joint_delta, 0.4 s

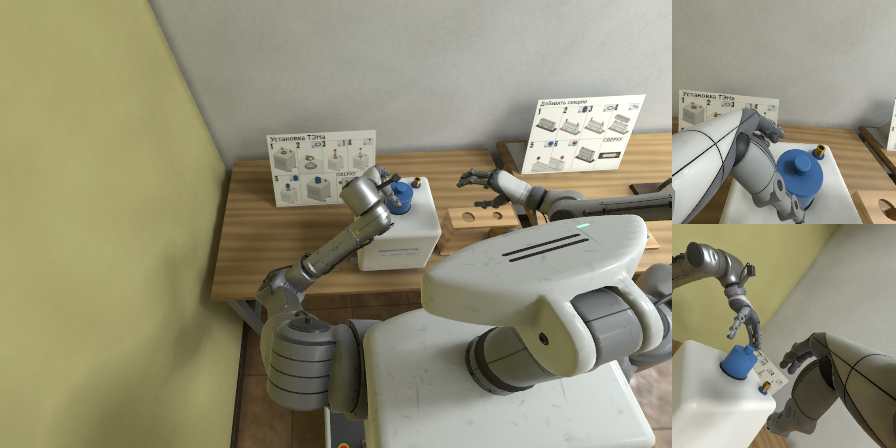R joints 87 88 -119 135 107 28 -28, 545 -223 359, 41 49 -77, 49 59 64, 69, tips 12 8 134, 26 94 135, 7 93 135, -11 43 71. L joints 32 21 -39 127 15 -87 91, 590 -3 350, 12 -64 -76, -97 -23 4, 101, tips 9 7 134, 25 -110 135, 7 -111 136, -11 -109 131. Torso joints 794. Base. Camera 2 185 1088, 54 -1 -84, -6 -100 -2

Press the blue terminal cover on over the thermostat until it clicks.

R499500500499498501501501t500500500i500500500m500500500r500500500 L528553583570603432495498t501500500i500501500m500502500r500499500 T501 B500500500
